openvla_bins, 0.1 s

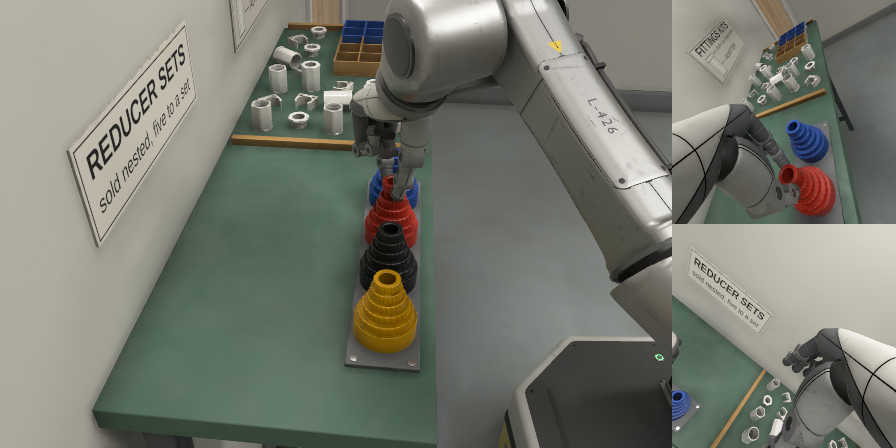R 89 -354 716, 1 79 61, -100 -1 2, 104, tips 9 -10 133, 25 112 135, 7 113 135, -11 113 131. L 64 -50 692, 1 79 61, 31 58 -76, 10, tips 16 -33 134, 16 -68 135, 7 -48 68, -11 -46 60. Camera 469, 0 -79 -61

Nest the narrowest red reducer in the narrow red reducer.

128 128 128 128 128 128 255 128 128 128 128 128 128 128 128 128 128 128 128 128 129 128 128 128 128 0 127 138 130 126 119 130 128 128 128 128 128 128
